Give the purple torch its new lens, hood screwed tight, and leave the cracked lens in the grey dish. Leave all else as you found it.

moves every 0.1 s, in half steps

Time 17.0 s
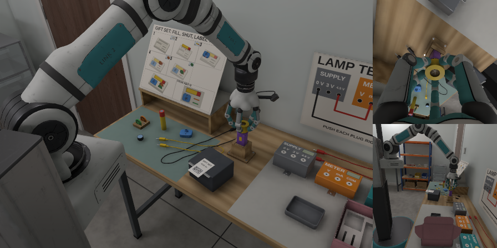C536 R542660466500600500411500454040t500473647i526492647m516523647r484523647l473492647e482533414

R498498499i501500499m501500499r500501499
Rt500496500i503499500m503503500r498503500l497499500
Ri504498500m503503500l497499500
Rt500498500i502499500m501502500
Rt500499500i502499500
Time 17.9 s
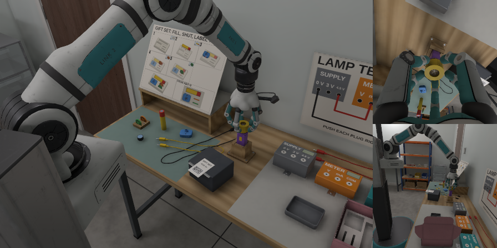C536 R542660466500600500404500472047t500469646i530490647m518526646r482526647l470490646e482533414

R498498499501598498500
R498498499501606498500
R498498499500606500500
R498498499500606500500
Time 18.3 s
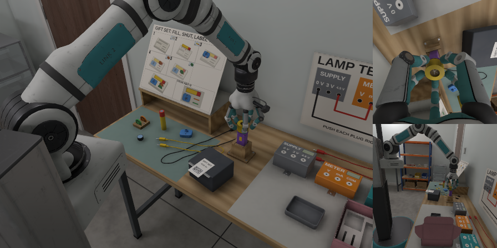C536 R542660466500600500407500535048t500468646i530490647m518526646r482526647l470490646e482533414

R499498497500606500500
R499498497500606500500
R499498497500606500500
R498498499500606500500
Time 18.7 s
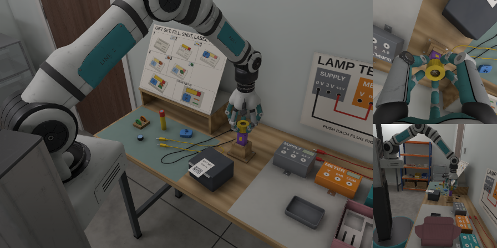C536 R542660466500600499467500595048t500468646i530490647m518526646r482526647l470490646e482533414

R498496499501606498500
R498498499501606498500
R498498499500606500500
R497498498500606500500
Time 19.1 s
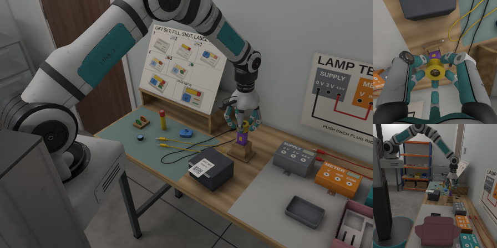C536 R542660466500600500543500590048t500468646i530490647m518526646r482526647l470490646e482533414

R498498499500606500500
R498498499501606498500
R499498497501606498500
R499496497502606501500
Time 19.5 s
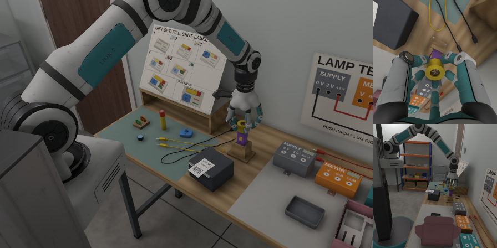C536 R542660466501600499594500533048t500468646i530490647m518526646r482526647l470490646e481533414

R499498497502606501500
R498498499500606500500
R498498499500606500500
R498498499501606498500
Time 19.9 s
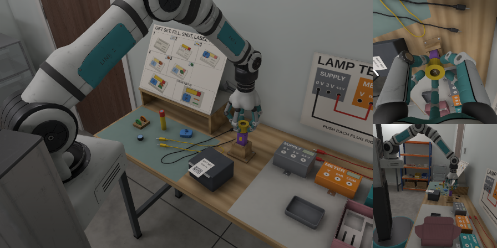C536 R542660466500600500590500457048t500468646i530490647m518526646r482526647l470490646e482533414

R499498497501606498500
R497498498500606500500
R498498499500606500500
R498498499500606500500
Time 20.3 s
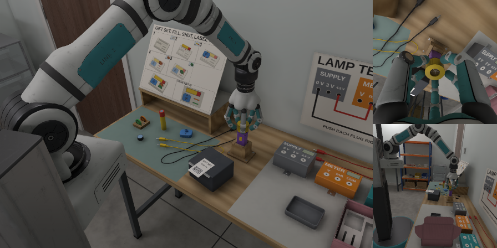C536 R542660466500600500534500406048t500468646i530490647m518526646r482526647l470490646e482533414

R498498499500606500500
R499498497500604500500t500502500i498501500m500499500r501498500l502500500
R499498497501596498500t500504500i495502500m498497500r503496500l504501500
R498498499501580498500t500504500l504501500
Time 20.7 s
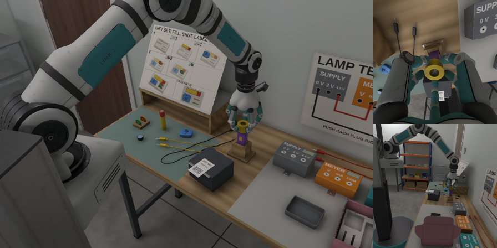C536 R542660466500600500461500408045t500470646i529491647m518525646r483525647l471490646e482533414

R498498499500546500500t500504500i495502500m498497501r503496500l504502500
R498498499t500504500i495502500m498497500r503496500l505502500
Rt500499500i499500500m498496500r500499500l501500500
Rt500499500m497496500
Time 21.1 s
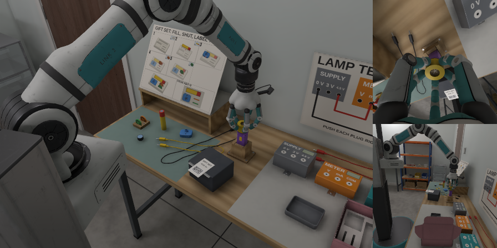C536 R542660466500600500443500418039t500472647i526492648m516522647r485523647l473492647e482533414

R498498496500494500500t500504498i493502497m497496498r504494497l506502497
R498498499500470500500t500510496i486505493m493490494r508488493l513504494
R498498499500442500500t500513495i482506491m491487492r511485492l517506492
R498498499500416500500r510486492
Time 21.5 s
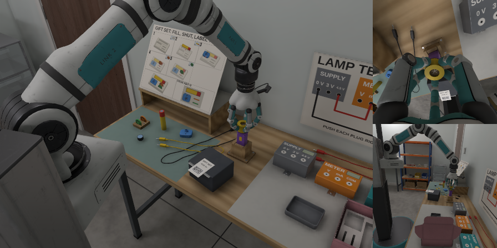C536 R542660466500600500462500407036t500473646i525492646m515521646r485521646l474491646e482533414

R498496499500402500500t500513495i482506491m491486492r511485491l518506491
R498496499500396500500t500513494i481506491m490486491r511484491l519506491
R499496497500394500500
R499496497500394500500
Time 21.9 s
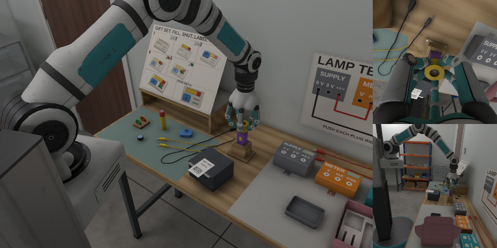C536 R542660466500600500535500406036t500473646i524492647m514521646r485521646l474492646e482533414

R499496497500396500500
R498496499500396500500
R498496499500394500500
R497498498500394500500
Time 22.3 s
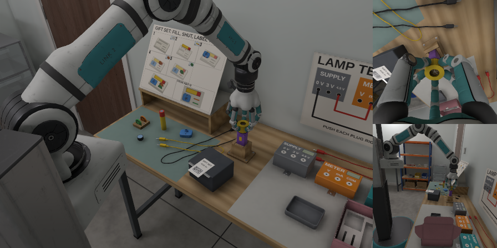C536 R542660466500600500590500457036t500474646i524492647m514521646r485521646l474492646e482533414

R498498496500394500500
R499496497500394500500
R498496499500396500500
R498498499500396500500
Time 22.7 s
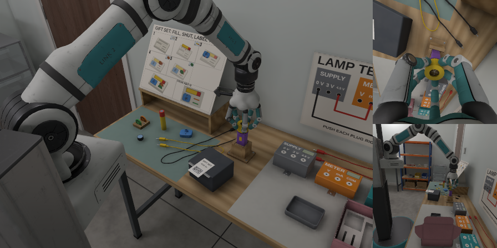C536 R542660466500600500595500532036t500474646i524492647m514521646r485521647l474492646e482533414

R498498499500394500500
R499498497498394499500i481505490m492486492r512484490l519507490
R499496497498394499500
R498496499500394500500
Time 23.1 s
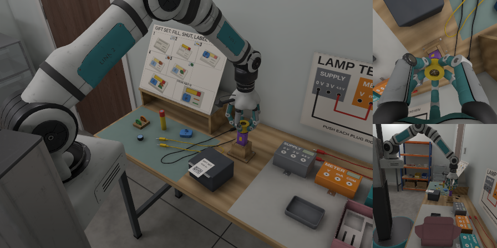C536 R542660466500600500545500589036t500474646i524492647m515520646r485521646l474492646e481533414

R498498499500396500500
R499498497500396500500
R499496497500394500500
R499496497500394500500
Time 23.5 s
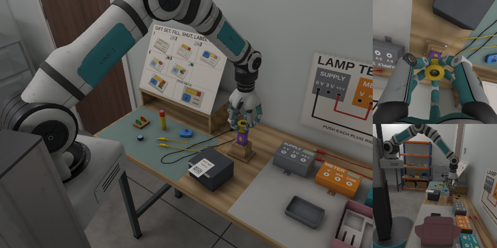C536 R542660466500600500470500595036t500474646i524492647m515520646r486521646l474492646e482533414

R498496499498394499500
R498496499498394499500
R498498499500394500500
R499498497500396500500
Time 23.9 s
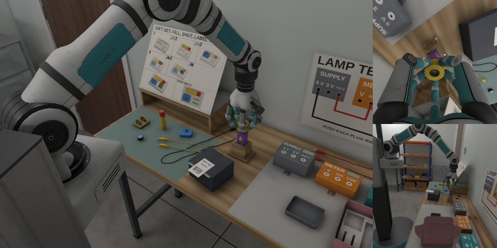C536 R542660466500600500412500547036t500474646i524492647m515520646r486521646l474492646e482533414

R499498497500396500500
R498496499500396500500
R498496499500406500500
R498498499500422500500t500511495i484505492m492488494r510486492l516505492
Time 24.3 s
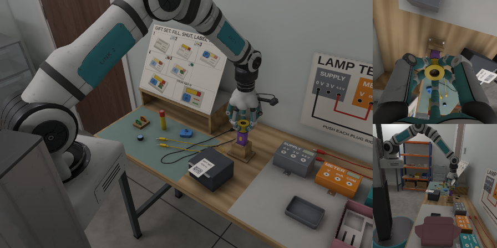C536 R542660466500600500403500475036t500474646i524492647m515520646r486521646l474492646e482533414

R498498499500452500500t500505498i493502497m497495498r504494497l507502497
R499498497500480500500t500499500i500500501m501500500r500500501l500500501
Ri501500500r499500500l499500500
Rt500499500m500500499r500501500
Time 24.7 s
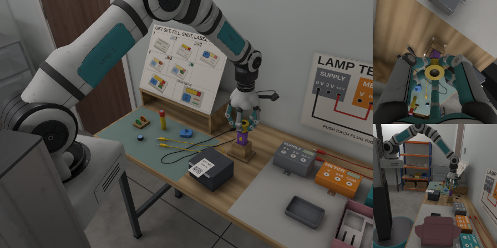C536 R542660466500600500411500454039t500472647i526492647m516522646r484523647l473492647e482533414

R498498499i500500499m500500499r500500499l499500499
Rt500498499i502499499m501502499r499502499l498500499
Rt500496500i503498500m502503500r498503500l496499500
Rr498503500l497499500
Rt500499500i503499500l499499500
Rr499501500
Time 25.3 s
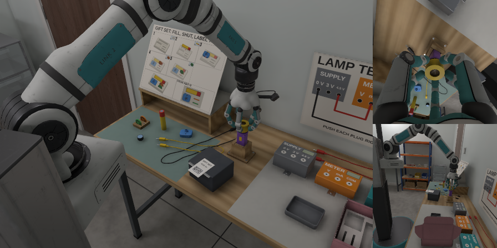C536 R542660466500600500411500455046t500468646i529490647m518525646r482526647l469491646e482533414

R498498496500514500500t500500501r499500500
R498498496500532500500t500499500
R498498499501562498500m501501501
R498498499501588498500
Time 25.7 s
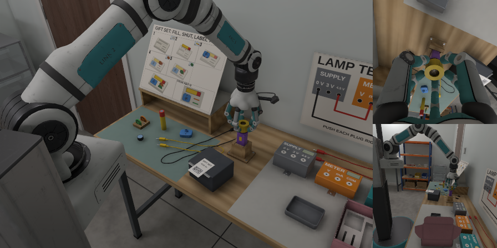C536 R542660466500600500403500477047t500468647i530490647m518525646r482526647l470490646e481533414

R498498499500602500500
R498498499500606500500
R498498499500606500500
R498498499500606500500
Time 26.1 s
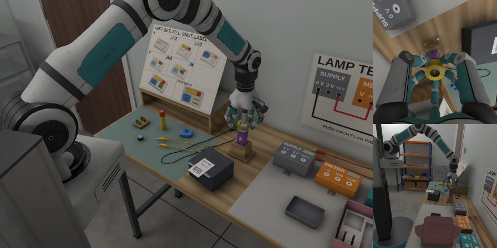C536 R542660466500600500414500551048t500468646i530490647m519526647r481526647l470490646e481533414

R499498497500606500500
R499498497500606500500
R498498499500606500500
R498498499501606498500
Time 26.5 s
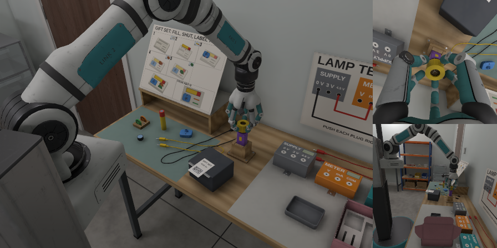C536 R542660466500600500475500597048t500468646i530490647m519526647r481526647l470490646e482533414

R498498499501606498500
R498498499500606500500
R498498499500606500500
R499498497500606500500
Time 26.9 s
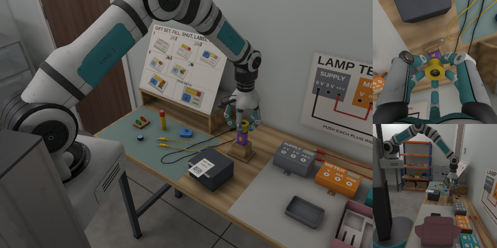C536 R542660466500600499550500586048t500468646i530490647m519526647r481526647l470490646e481533414

R499498497500606500500
R499498497500606500500
R498498499501606498500
R498496499501606498500
